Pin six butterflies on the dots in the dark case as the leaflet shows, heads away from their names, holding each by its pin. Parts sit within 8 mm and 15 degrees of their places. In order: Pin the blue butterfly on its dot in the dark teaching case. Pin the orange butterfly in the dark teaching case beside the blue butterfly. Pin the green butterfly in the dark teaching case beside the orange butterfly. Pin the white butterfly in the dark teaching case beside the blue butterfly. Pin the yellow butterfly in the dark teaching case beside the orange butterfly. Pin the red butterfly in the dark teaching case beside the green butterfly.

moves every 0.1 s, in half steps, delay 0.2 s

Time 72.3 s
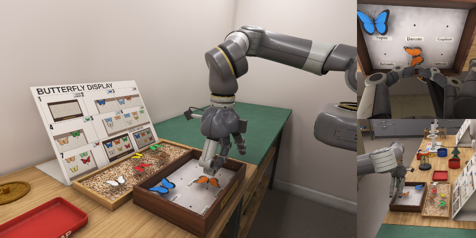C515 R530569381502600505553495584008t500483658i530624657m500514660r470624657e568478466

R502500500498490500500
hold
hold
hold
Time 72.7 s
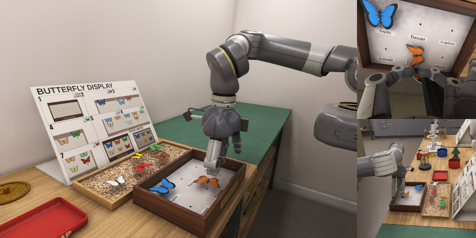C515 R530569381502600503543497590008t500483658i530624657m500514660r470624657e569481468

hold
R492510504
R486522507e496526504
R482526509
R484526509
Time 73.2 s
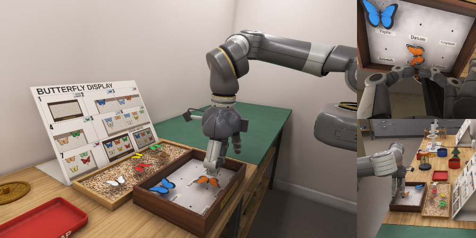C515 R530570381502600503544496590008t500483658i530624657m500514660r470624657e568482467

R488522507500498502500
R492516506
R494510504
R498506500
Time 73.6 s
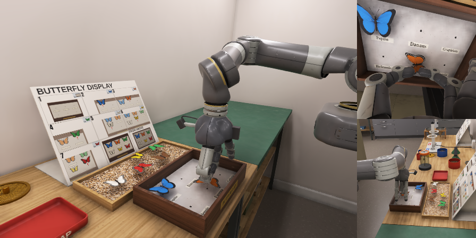C515 R526575383502600503543497590008t500483658i530624657m500514660r470624657e568487468

hold
hold
hold
Rt500505500m500495500
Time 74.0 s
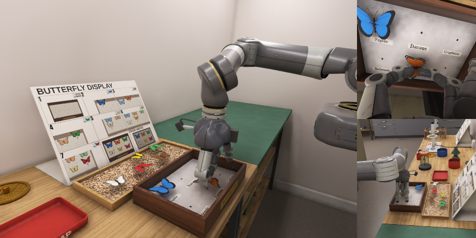C515 R525577383501600503543497590008t500483658i530624657m500514660r470624657e567488468

hold
Rt500505500
Rt500504500m500495500
Rt500500499m500499500
Rt500502498i500497502m500495498r500497502
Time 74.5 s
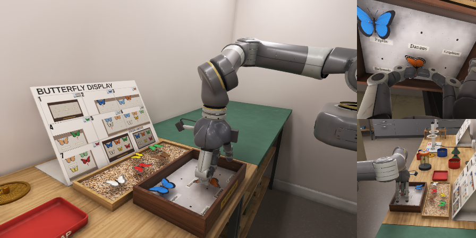C515 R525577383501600503543497590000t500487658i530624657m500510660r470624657e567488468

Rt500504497i500493506m500492495r500493506
Rt500505497i500492506r500492506
Rt500502499i500492506m500498499r500492506
R500498500t500503499i500492506m500497499r500492506
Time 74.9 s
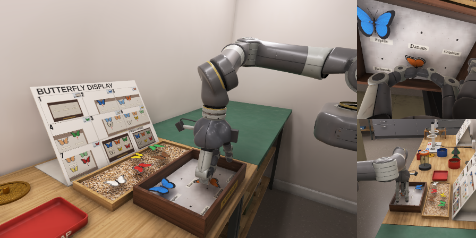C515 R525577383501600503543497590000t500489657i530622659m500507659r470622659e567488468

Rm500496498
Rt500504498i500494504m500495497r500494504
Rt500505498i500493505m500493497r500493505
Ri500492505m500492496r500492505
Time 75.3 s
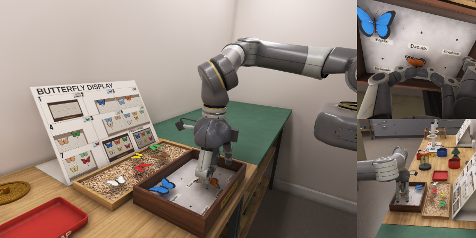C515 R525577383501600503543497590000t500490657i530613666m500507659r470613666e567488468

Rt500505497i500492504r500492504
R500498500t500506497i500493504m500490495r500493504
Rt500507496i500493504m500490494r500493504
Ri500494503r500494503
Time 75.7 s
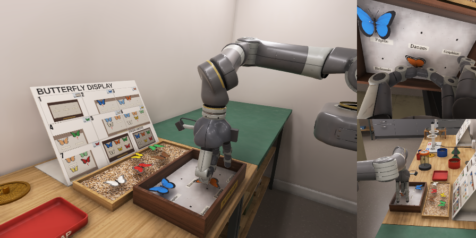C515 R525577383501600503543497590000t500490658i530604671m500507659r470604671e567488468

hold
hold
R500498502i500498501m500489494r500498501
R500494502
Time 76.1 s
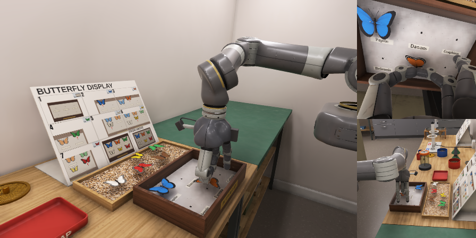C515 R525576383501600503543497590000t500490658i530596675m500507660r470596675e567488468

R500488500e500496498
R500482498e500494498
R500474500e502484498
R502466502e506476500
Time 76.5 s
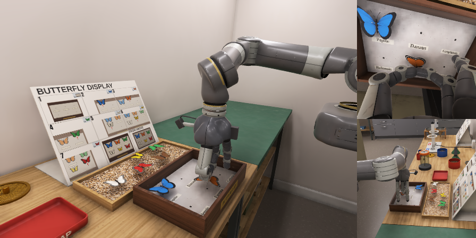C515 R525575383501600503543497590000t500490658i530595676m500507660r470595676e568487468

R500464502500504502500e508472500
R498466500500508506500e512476507
R494470502497514514500
R492472506493522522500
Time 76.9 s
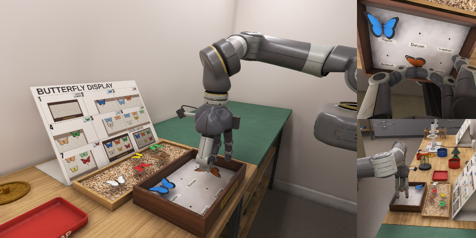C515 R525567384500600503545498589000t500490658i530595676m500507660r470595676e569482468

R490474507491532526500
R488476507489538529500e537486528
R484480507484540533500e539496530
R486484507482540533500e537502530
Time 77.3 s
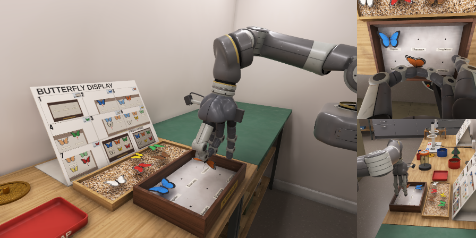C515 R523561385483599499561511579000t500490658i530595676m500507660r470595676e575477472

R486484507480540533500e535508530
R484488505479538529500e529512525
R484490507479538515500e517506515
R484492509480538503500e508496502
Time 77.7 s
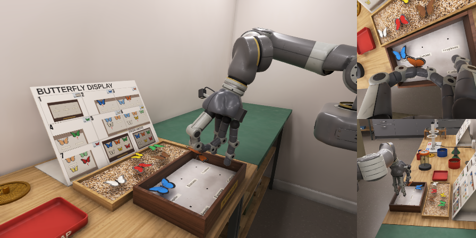C515 R519557386459591495576537554000t500490658i530595676m500507660r470595676e582477479

R484494507482538499500e502496500
R484496507482538499500e500498500
R484498507480536497500
R484500507480536497500
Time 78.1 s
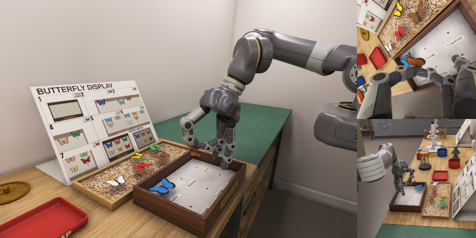C515 R515556387454589495586546523000t500490658i530595676m500507660r470595676e585477481

R486502507480538497500e500502500
R486504507482538495500e496506500
R484506509485538485500
R484508507487538473500
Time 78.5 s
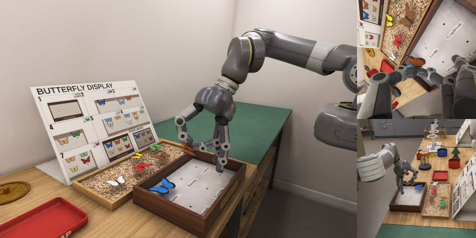C515 R511556389455589494589544490000t500490658i530595676m500507660r470595676e585477481

R482508505488540465500e468476466
R482508507490540463500e462484462
R484510507494536464500
R488512505498532466500
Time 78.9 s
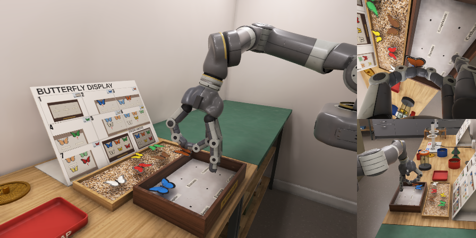C515 R508558391473596496588523460000t500490658i530595676m500507660r470595676e580474476

R490510503500528470500
R492508504499522476500
R494506504501514482500
R496504502501508490500
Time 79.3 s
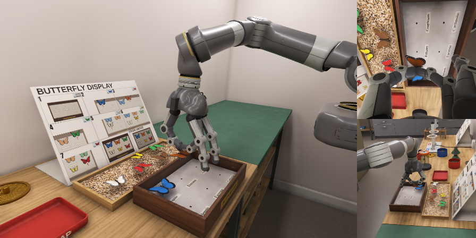C515 R506560392497600497579501439000t500490658i530595676m500507660r470595676e572470467

R498500500500504496500e494504496
Re498506500
hold
hold
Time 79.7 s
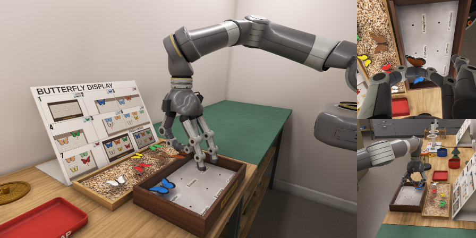C515 R505561392503600498576496435000t500490658i530595676m500507660r470595676e569470464

R506512504496498504500
R510526508492498508500
R511538513492498510500
R509546510492498510500e522544539
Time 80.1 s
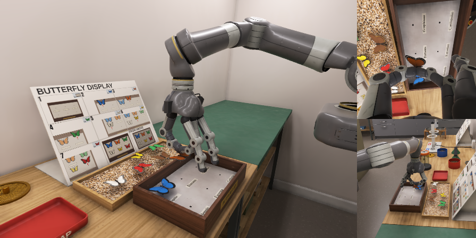C515 R506563393502600496576496435000t500490658i530595676m500507660r470595676e570471465

R508544506494500508500e514546531
R504538504496500504500
R502528500
R502522500
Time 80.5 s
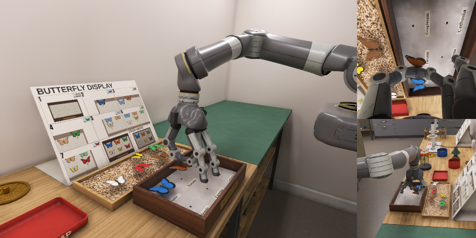C515 R507572394496599490577497436000t500490658i530595676m500507660r470595676e574480473

R500514502
R500510500
hold
R500506500
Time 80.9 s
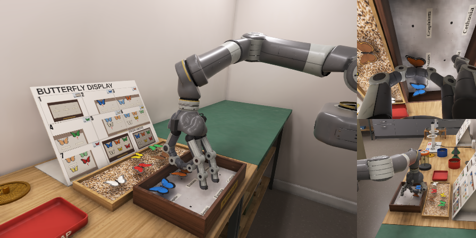C515 R508576395496599490577497436000t500490658i530595676m500507660r470595676e574483473

hold
R500506500500500500500
Rt500505498m500491495
R500504500t500502499m500497498
R500502502t500499500m500501500
Rt500498500m500502500
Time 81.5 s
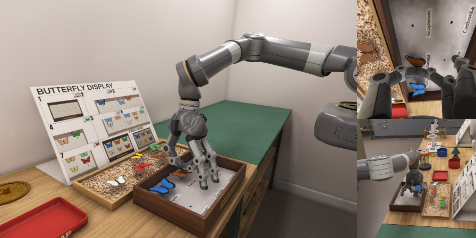C515 R508576394495599490577497436000t500490658i530595676m500507660r470595676e574483473

Rt500496500m500504500
Rt500495500m500505500
Rt500495500i500514492m500507500r500515492
Ri500517491m500505500r500517491
Ri500517490m500503500r500520488
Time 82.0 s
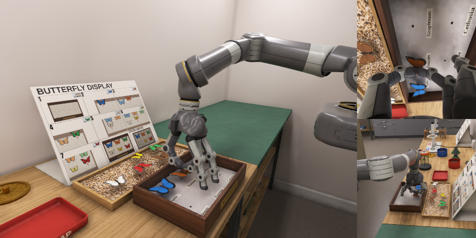C515 R508577395495599490577497436000t500487658i530595676m500510660r470595676e574483473

Ri500515490r500516489
Ri500513490r500513490
Ri500511492r500509493
Ri500507494
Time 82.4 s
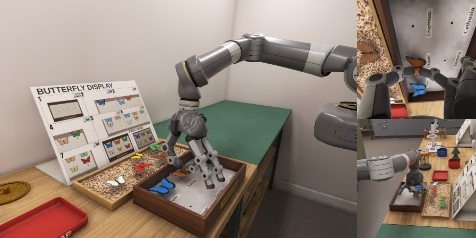C515 R508577395496599490577497436008t500484658i530613666m500515660r470615665e574483473

Rr500503498
R500494500
R500486500i500504496
R500476500i500505496e504490500
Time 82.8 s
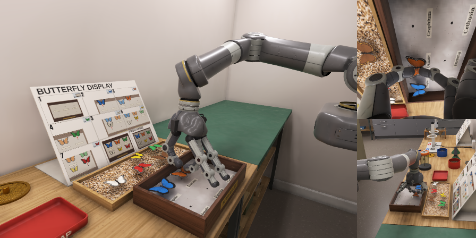C515 R508577395496599490577497436008t500484657i530622659m500515660r470624657e574483473

R500468500500500502500r500502498e508486502
R498462504500502506500i500505496e514482507
R496456508499502512500i500501498
R489458517497504524500r500503497
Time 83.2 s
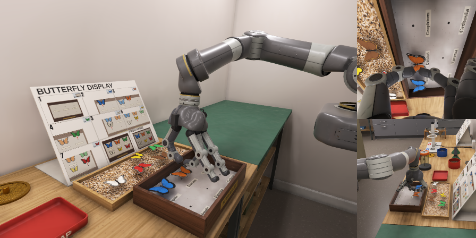C515 R507572395495599490577498436008t500484658i530623658m500515660r470623659e575480474

R483464525496506534500i500501499
R478470535496510542500i500505496e564506547
R472474541498510546500i500505496e568524551
R470480547498510544500
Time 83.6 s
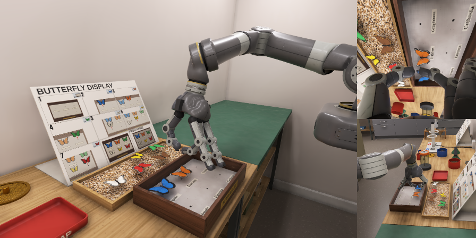C515 R505563398478597489574509434008t500484658i530620661m500515660r470623659e583476479

R468484546496510540500
R470488547497510524500
R470494547498510508500e519516513
R468500546498510500500e508514506
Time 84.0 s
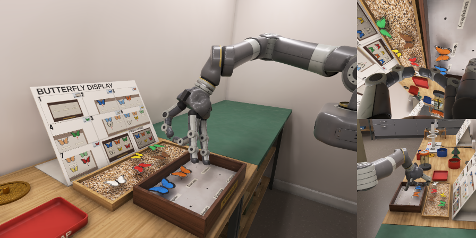C515 R497558408448585490563530428008t500484658i530624658m500515660r470622659e596482489

R466504548498508498500e504514504
R468506548496508498500e502510502
R468512546496508496500e496510500
R468518546495508480500e475504489
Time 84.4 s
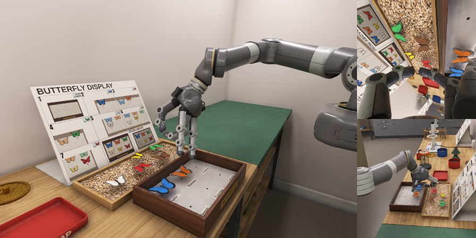C515 R490557418445583492557530423008t500484658i530624658m500515660r470622659e599485491

R468524546494508464500
R470526543490506453500
R474528537488504451500e424504456
R479526529490502455500e426514454
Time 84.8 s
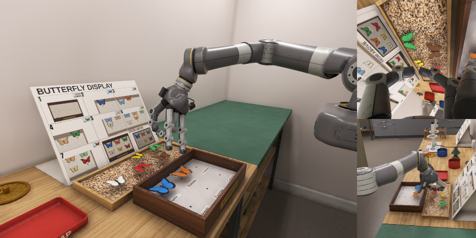C515 R483561428458590491555518419008t500484658i530624658m500515660r470622659e594485488

R485524523492500460500e426516450
R489516513496500470500
R494510508497502482500
R498506504498502492500
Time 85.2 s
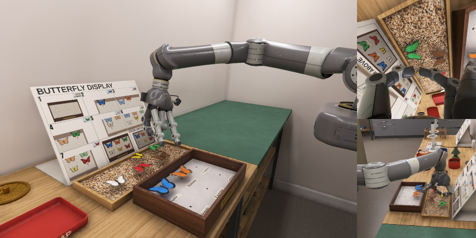C515 R479567435490598484556492418008t500484658i530624658m500515660r470622659e579487479

hold
R502500500
hold
R502500502
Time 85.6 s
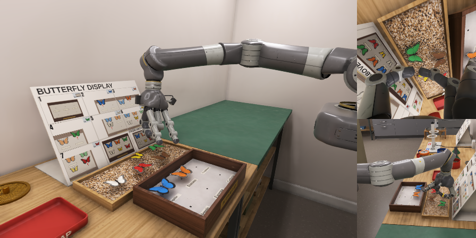C515 R479569436499598482555486418008t500484658i530624658m500515660r470622659e574489475

R506510504
R512520509
R517526511
R517526511
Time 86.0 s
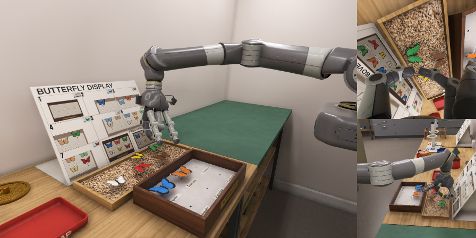C515 R479570436499598483555486417008t500484658i530624658m500515660r470622659e574489475

R514522507
R508516504
R506510502
R502504502
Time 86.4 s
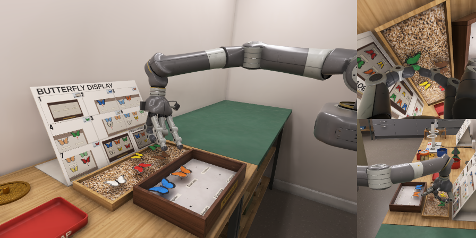C515 R483575439499598482555486417008t500484658i530624658m500515660r470622659e577491478

R500502500
hold
hold
hold
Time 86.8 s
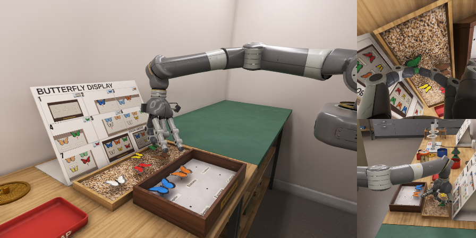C515 R483577439499598482555486417008t500484658i530624658m500515660r470622659e578491478

Rt500505500i500501499m500495500r500502498
hold
hold
Rt500504500m500495500
Rt500499500m500499500
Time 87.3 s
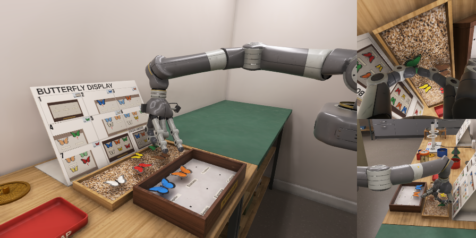C515 R483577439499598483555486417001t500487658i530623659m500511660r470622660e577491478

Rt500502499i500500499m500495498r500501499
Ri500495504r500496503
Rt500504498i500495504m500493496r500496503
Ri500493505m500496498r500493505
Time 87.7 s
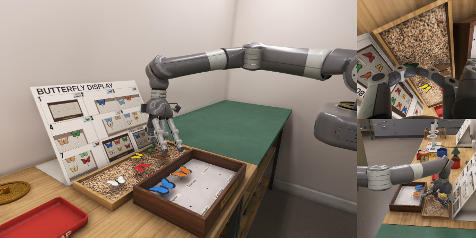C515 R483577439499598483555486417000t500488658i530621660m500509660r470621661e577491478

R500498500t500501499i500497502m500498499r500498502
Ri500501499r500502499
Ri500506496m500499499r500506496
Ri500507495
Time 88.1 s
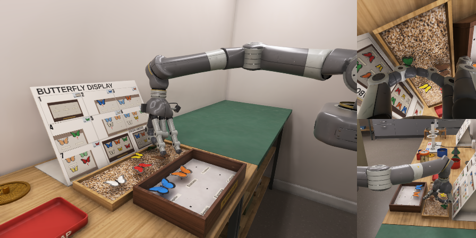C515 R483577439499598483555486417000t500489657i530609670m500508660r470610669e577491478

R502498500i500507495
Rr500502498e500508502
R500498500
hold
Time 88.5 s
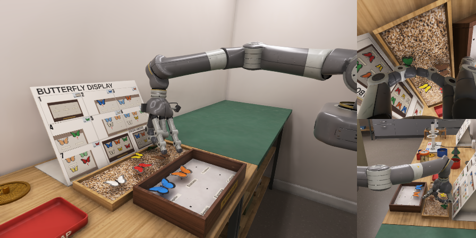C515 R483576439499598483555486417000t500488657i530614666m500509659r470614666e578491478

hold
Rm500498499
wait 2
R500492500
R500484500
R500474500
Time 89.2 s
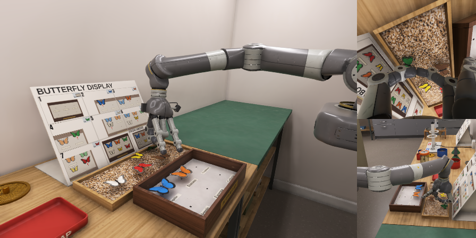C515 R483576439499598483555486417000t500488657i530616664m500509659r470611668e578492479

R500470500
R500476502500504500500
R500488502500508498500
R498494504498516498500
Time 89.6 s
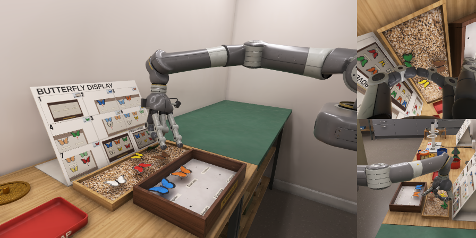C515 R483571439498598483555486417000t500488657i530616664m500509659r470611668e578489478

R494496506496524500500
R492496508494534500500e510498506
R492500508492542498500e510500506
R492504510490546498500
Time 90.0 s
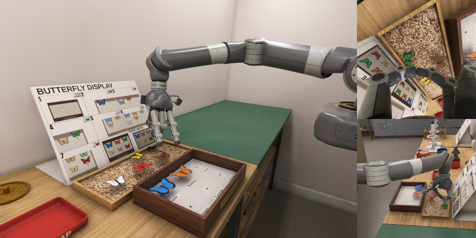C515 R482569440497598481544485412000t500488657i530616664m500509659r470611668e579486478

R492504510490546498500
R492506510488546495500
R489506511488546495500
R491510512488544495500e510504508
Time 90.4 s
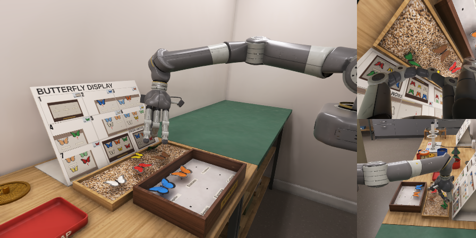C515 R480570441492597477512478403000t500488657i530616664m500509659r470611668e581485480

R492510510488544495500e510508508
R492512510488540495500
R492512508490536496500
R494510506490530496500
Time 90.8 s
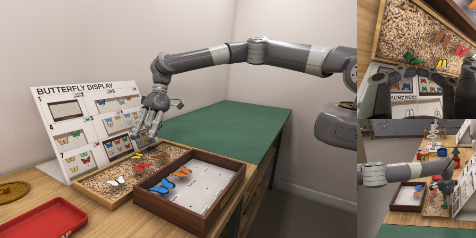C515 R478572444487595472477469408000t500488657i530616664m500509659r470611668e582486481

R496508506492522498500
R498510506496514498500
R500512502498508498500
R500518500498504500500
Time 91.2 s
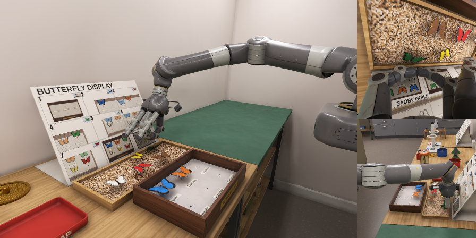C515 R476574445483593468455464418000t500488657i530616664m500509659r470611668e583486481

R500522500
R500520500
R500516498
R502510498
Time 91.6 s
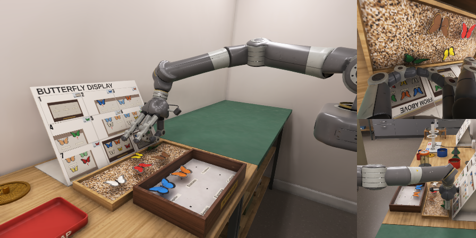C515 R476578445483593468452463420000t500488657i530616664m500509659r470611668e583488482

R504506498
R506502496
R508502492
R510500491e512506509
